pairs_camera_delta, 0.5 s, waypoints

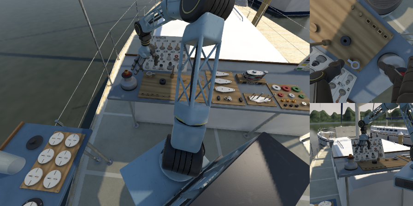R -45 -282 961, 8 59 80, -86 44 -24, 95, tips 0 -60 176, 30 124 157, 0 58 178, -30 124 157. Base. Camera 771, 0 -61 -79

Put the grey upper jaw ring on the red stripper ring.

position x=+194 y=+10 z=+42 rotation rx=-0.5 ry=-2.0 rz=+1.8 grip=+1 thumb thumb_x=+0 thumb_y=+0 thumb_z=+0 index index_x=+0 index_y=+0 index_z=+0 middle middle_x=+0 middle_y=+0 middle_z=+0 ring ring_x=+0 ring_y=+0 ring_z=+0 | base forward=+0 left=+0 turn_left=+0.0
